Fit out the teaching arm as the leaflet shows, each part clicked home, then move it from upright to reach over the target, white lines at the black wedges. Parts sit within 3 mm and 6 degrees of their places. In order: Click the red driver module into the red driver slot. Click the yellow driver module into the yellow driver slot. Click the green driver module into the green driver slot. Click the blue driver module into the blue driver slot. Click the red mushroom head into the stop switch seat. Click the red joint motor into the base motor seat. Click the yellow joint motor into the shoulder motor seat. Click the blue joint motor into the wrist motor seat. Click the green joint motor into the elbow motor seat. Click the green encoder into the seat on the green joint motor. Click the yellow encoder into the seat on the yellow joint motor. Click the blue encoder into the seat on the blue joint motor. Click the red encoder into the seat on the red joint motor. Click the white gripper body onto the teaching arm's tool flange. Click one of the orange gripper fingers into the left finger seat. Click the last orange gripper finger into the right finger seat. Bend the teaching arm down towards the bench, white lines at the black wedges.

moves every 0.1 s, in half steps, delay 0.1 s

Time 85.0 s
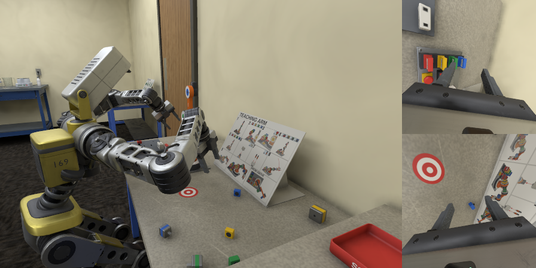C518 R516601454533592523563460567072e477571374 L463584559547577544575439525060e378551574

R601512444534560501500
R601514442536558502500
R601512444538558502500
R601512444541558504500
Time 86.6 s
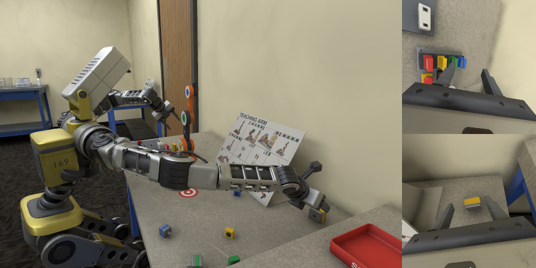C518 R592614412565562544555500417072e485570383 L463584558547576544575439525060e378551574

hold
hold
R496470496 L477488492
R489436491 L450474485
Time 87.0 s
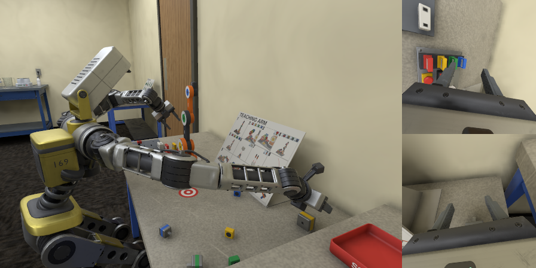C518 R593614412566561543555500417072e485569383 L463584558547577544575439525060e377551575

R483402488 L425460477
R483386486 L413456472
R480378482 L403452471
R480376482 L399450470
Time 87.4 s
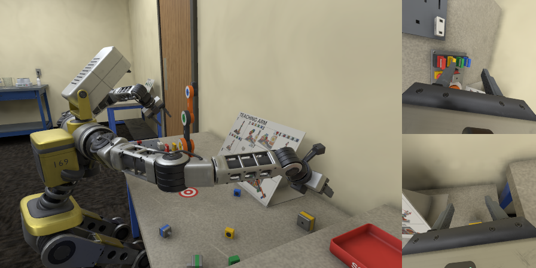C518 R589592409566561544555500417072e481567378 L447576553548576544575439525060e366547577

R480376482 L401450470e438468500
R482378484 L403452469500500502500e433458493
R484390485 L413458472e432458487
R487412489 L432466479e440464484
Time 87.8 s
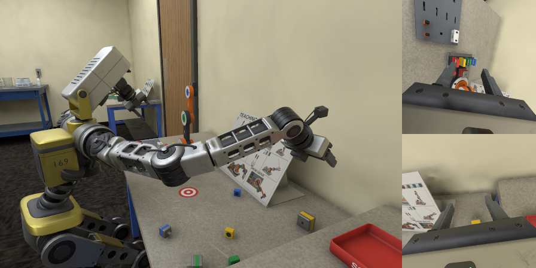C518 R585566405566561544555500416072e483560381 L425565547548576544575439525060e352539575

R493450495 L463480488e463478490
R498482498 L487494495
hold
L500500500
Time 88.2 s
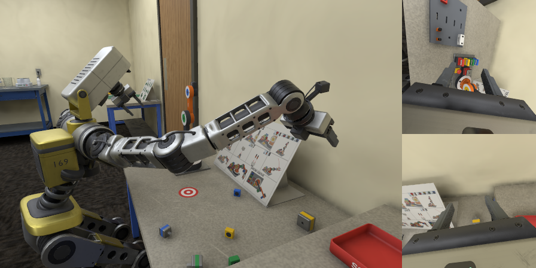C518 R583557403566561544555500417072e484557383 L419562544548576544575439525060e347536574

B499500499
B493500494
B482500484
B468501471
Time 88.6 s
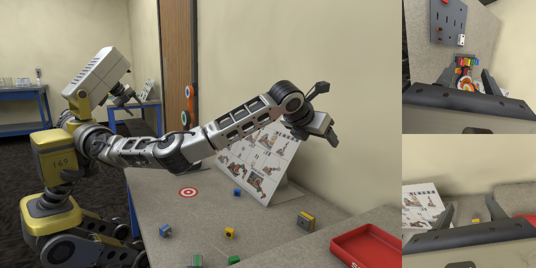C518 R582557400566561543554500416072e480557379 L418562543548577543576439524060e347536572

R497500494 B456502460
R497500494 L500498498 B447502452
R498498496 B440503447
B437503443
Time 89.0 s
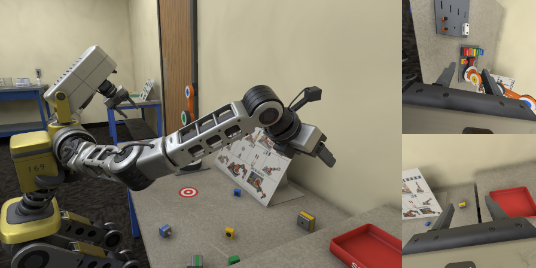C518 R557557362571561534543500410072e451557352 L413562525553577537578439515060e346536562

B437503442
R500500500 B439503445
B445503450
B453502457
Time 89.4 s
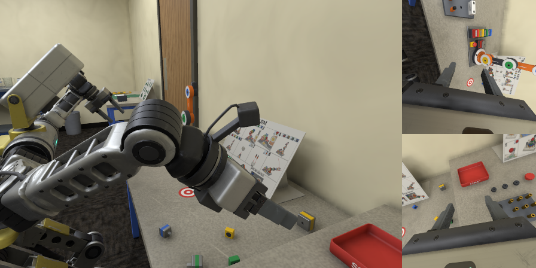C518 R517557316576561522527500404072e411557325 L402562501558577527579439501060e343536549

B464502466
R504502504 B476501478
L500502502 B489500489
R507502505 B503500493
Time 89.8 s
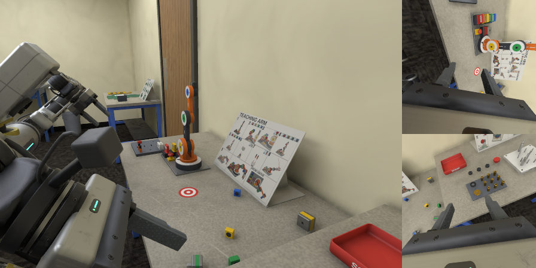C518 R492556296578561515519500402072e393557316 L395562490561576522579439494060e341536544

B517500486
B530499474
R500502498 B541498462
R500502496 B551498453
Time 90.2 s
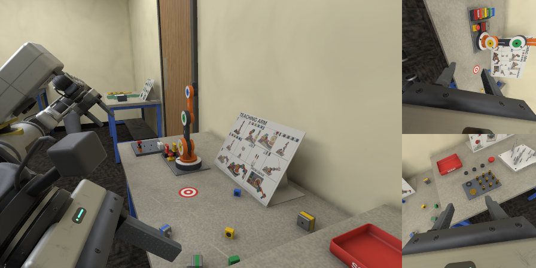C518 R494557290578561510513500401072e396557315 L406562488562576519579439490060e360536547

R500500498 B558497447
R500500500 B562497443
L502500498 B563496442
B561497443
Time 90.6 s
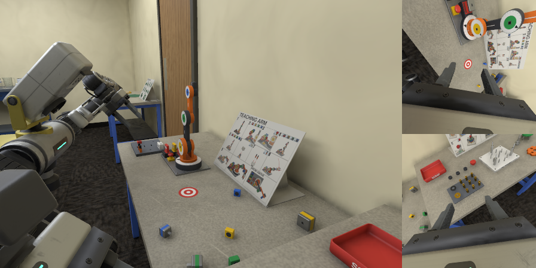C518 R494557271579561498497500400072e401557311 L440562481564577508576439477060e405536546

B556497448
B548498455
R500500500 B539498464
B527499475
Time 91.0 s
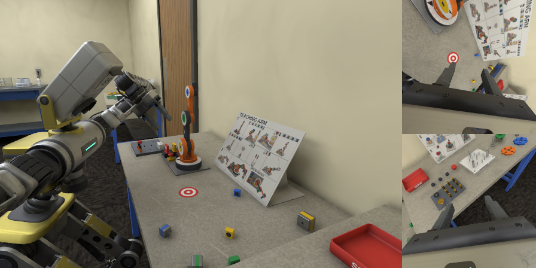C518 R491557254578561486482500402072e405557308 L469562469564577499572439466060e441536539

L498498502 B513500487
R500498502 B503500500
L496498502 B500500512
B501500523
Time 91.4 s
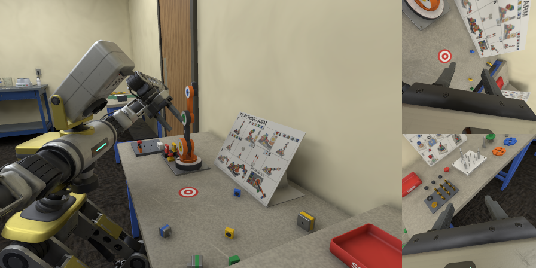C518 R491557250578561484480500402072e408557307 L475562467564577497571439464060e445536539

R504500502 B503500534
L500500502 B504500544
R502500502 B504500553
R502500502 B505501561
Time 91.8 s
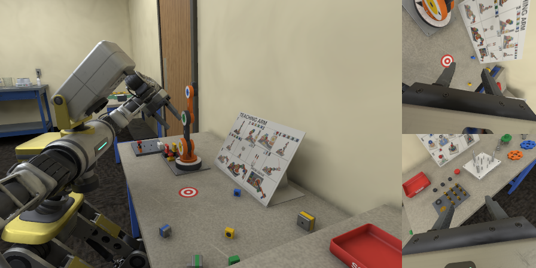C518 R513557263579561493491500400072e425557311 L472562477564577504574439472060e433536546

B505501568
L500502502 B506500574
R500500502 B506500577
B506500579
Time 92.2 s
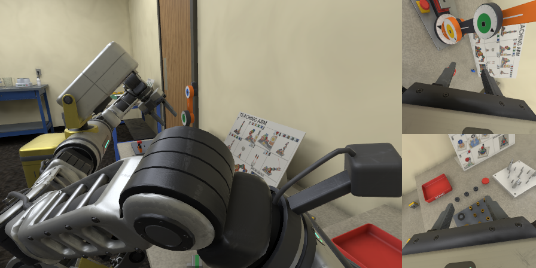C518 R548557294579561509511500401072e454557323 L464562494562577517578439488060e411536554

B505501579
B505501577
B505500574
B505500570
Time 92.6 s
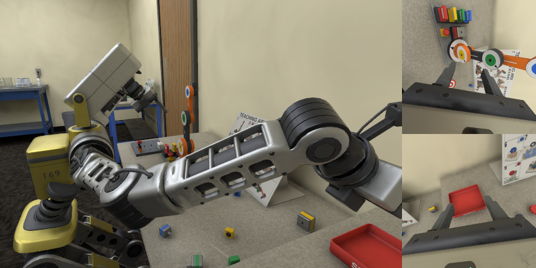C518 R579557336574561527534500406072e480557342 L451562511556577531579439507060e385537556

R500500498 B505500563
B504500555
B503500546
R498500496 B502500536
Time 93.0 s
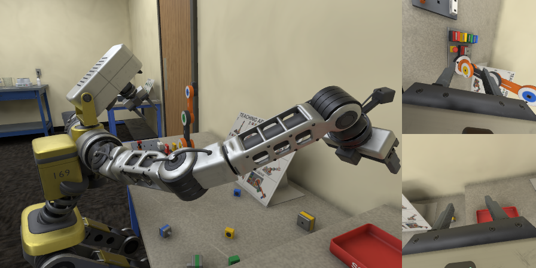C518 R596557373568561540551500414072e496557359 L438562522550577541576439521060e366537554

B502500525
R500500496 B501500514
R500500496 L502498498
L502498498
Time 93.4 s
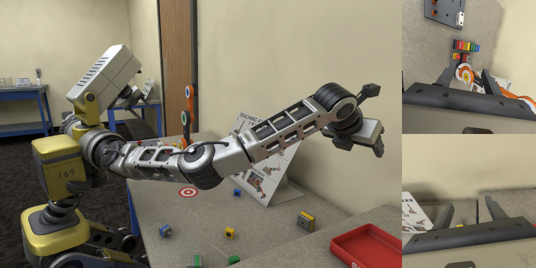C518 R600557386565561544556500417072e500557364 L433562525547577544575439526060e361536553

hold
hold
hold
R491528511495500509500
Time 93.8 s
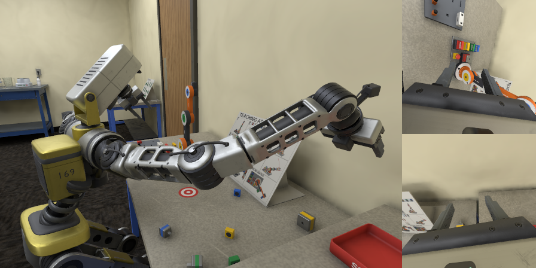C518 R600557386565561544556500417072e500557364 L433562524547577544575439526060e361536553

R482560522490500517500
R477584528484502524500
R473596533481502528500
R470602537481500530500
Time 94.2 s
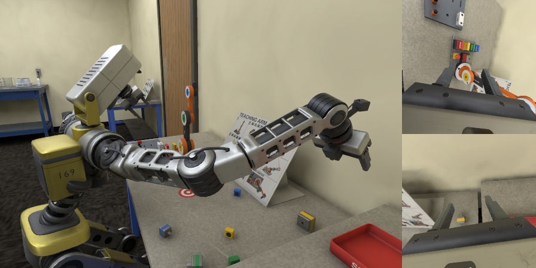C518 R595573392555575536555500417072e500561363 L433562524547577544575439526060e361536553

R470604537481500530500
R467602535481502530500
R467600535481502530500
R469600535481500530500
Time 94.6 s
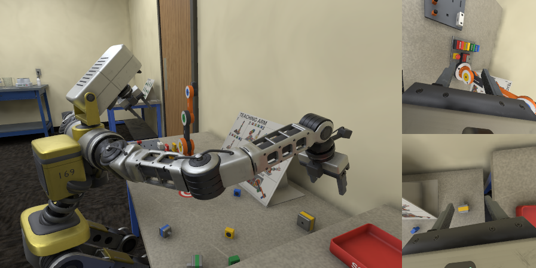C518 R589595399537590524554500416072e502563365 L433562524547577544575439526060e361536553

R473598535481500528500e519492534
R481586528486502521500
R490566519491502515500
R497540508
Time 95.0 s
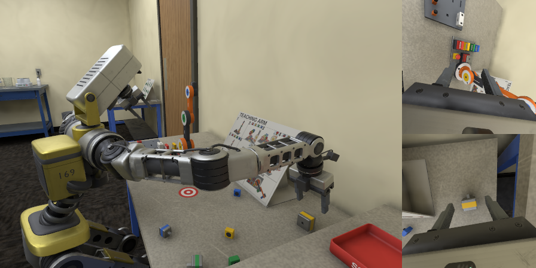C518 R584614405521597513553500415072e506562371 L433562524547577544575439526060e361536553

hold
hold
hold
R500468502507490493500
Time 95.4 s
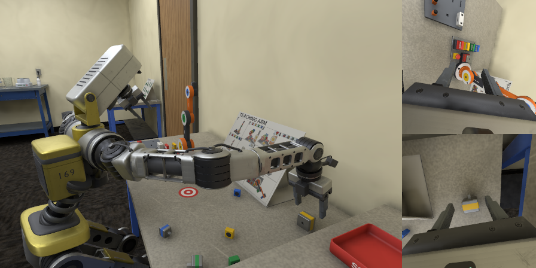C518 R584615406520597513554500416072e506563372 L433562524547577544575439526060e361536553

R503432506515482486500
R503412506520478482500
R505408506520478480500
R505404506520478478500
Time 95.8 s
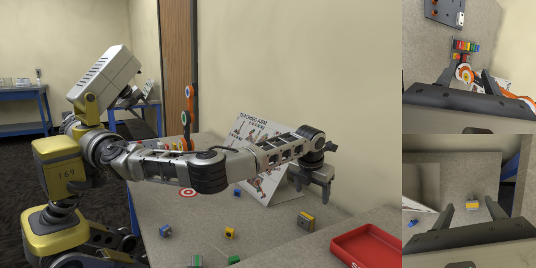C518 R585598407529591529566503425072e503562366 L433562524547577544575439526060e361536553

R503402508520478476500
R503408508520480476500
R503418506516482480500
R502450502509488487500
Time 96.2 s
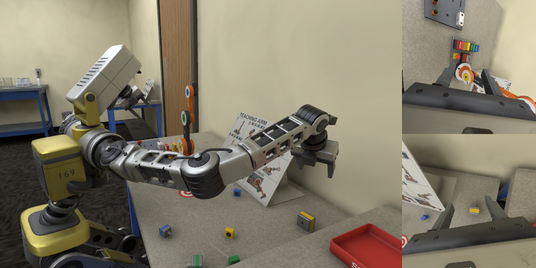C518 R586579408538580546577500436072e501562364 L433562524547577544575439526060e361536553

R500482502504496496500
hold
hold
B499500496
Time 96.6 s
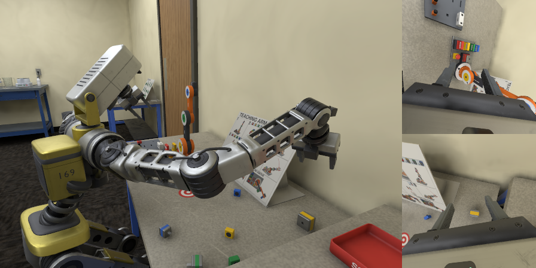C518 R586576408539579548578500437072e501562364 L433562524547577544575439526060e361536553

B498500483
B496500466
R502500496 B494500451
R499500494 L502500498 B492500440
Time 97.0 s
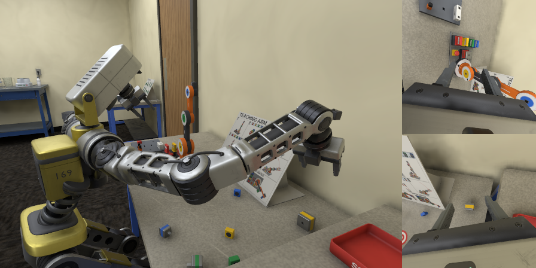C518 R581576390543579544572500430072e493562353 L439562519551577540577439519060e371536554

B492501434
B492501434
B492501439
B494500450
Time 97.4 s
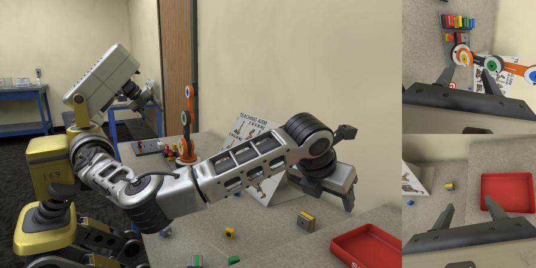C518 R565576352550579535557500418072e471562333 L452562507557577529579439504060e391536554

B496500465
R502500504 L500500502 B498500483
R502500504
R502500504 L498500502
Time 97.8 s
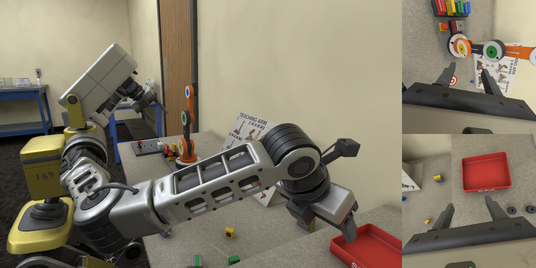C518 R558576341553579532552500414072e463562328 L455562502559577526579439499060e398536554

hold
hold
hold
R499502530 L489500527
R498504564 L475500557
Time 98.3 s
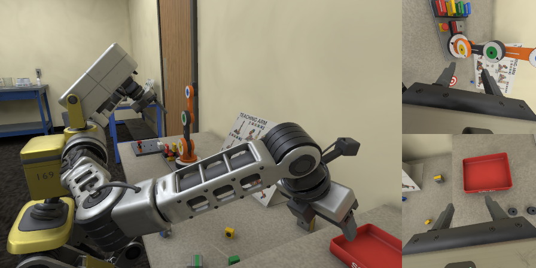C518 R559577342553579532551500414072e464562328 L455562503559577526579439499060e395538555

R499502595 L462500586
R499506609 L458500601
R500510619 L452500609
R504518620 L452500609
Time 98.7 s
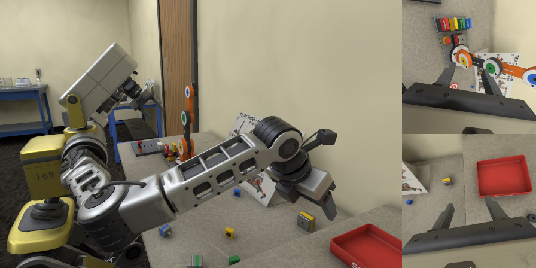C518 R558578362553579531551500414072e465561329 L447562522559577525579439499060e375552563

R511536613 L457500597
R518556605500502500500e529486527 L467500578
R528578584 L482500544
R537592565 L494500517
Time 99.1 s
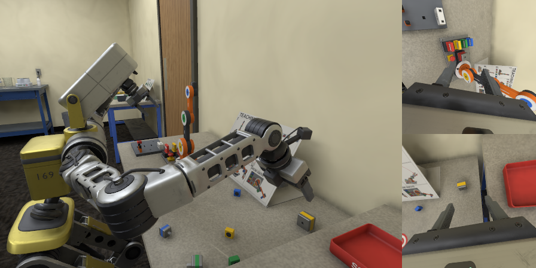C518 R561587386553579531551499414072e472559335 L438562541559577525579439499060e359562563

R543604548502500500500
R544602540
R539586530
R532564521
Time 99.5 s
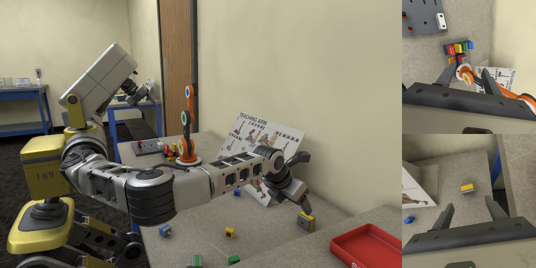C518 R570608397553579531551500414072e480563344 L438562541559577525579439499060e359562563

R519534510
hold
hold
hold
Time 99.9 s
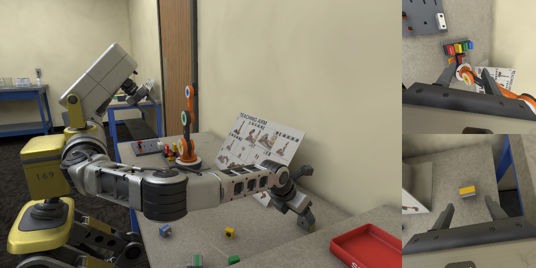C518 R573615399553579531551500414072e482564346 L438562541559577525579439499060e359562563

R515514509
R530530519
R534542523
R532544519
